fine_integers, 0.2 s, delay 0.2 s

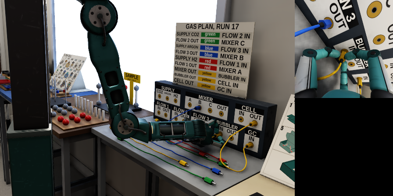R 601 111 46, 91 38 -18, 41 -73 55, 20, tips 0 -21 136, 10 6 133, -19 11 136. Base. Camera -50 -882 456, 31 93 -22, 95 -31 3
60104,11091,4626,20501,10993,19202,1950,0,-2054,13644,1040,601,13261,-1871,1080,13625,0,0,0

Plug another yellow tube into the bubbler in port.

60006,10885,4500,19881,10521,19763,2248,0,-1819,13647,1502,846,13644,-1580,936,13626,3,0,-1
